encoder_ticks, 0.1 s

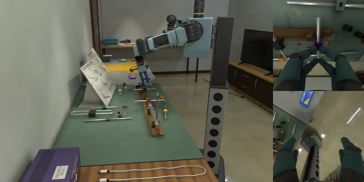R joints 124 110 -107 133 -88 109 -31, 290 -409 311, 1 0 -100, -57 -82 -1, 112, tips 19 -66 131, 19 66 131, -19 66 131, -19 -66 131. L joints 73 3 -99 70 -88 74 -1, 411 -64 90, -22 -10 -97, 40 -92 1, 3, tips 19 9 131, 19 -10 131, -19 -7 132, -19 7 132. Torso joints 748. Base. Camera -39 1504 579, 30 -90 -33, -95 -31 -1
3464,3304,833,3563,1051,3289,1699,112,19,-66,131,19,66,131,-19,66,131,-19,-66,131,2877,2085,917,2839,1043,2890,2034,3,19,9,131,19,-10,131,-19,-7,132,-19,7,132,748,0,0,2048

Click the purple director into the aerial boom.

3464,3298,831,3557,1052,3287,1699,112,19,-66,131,19,66,131,-19,66,131,-19,-66,131,2864,2077,912,2817,1042,2884,2021,0,19,-3,126,19,6,123,-19,10,122,-19,-10,122,747,0,0,2048
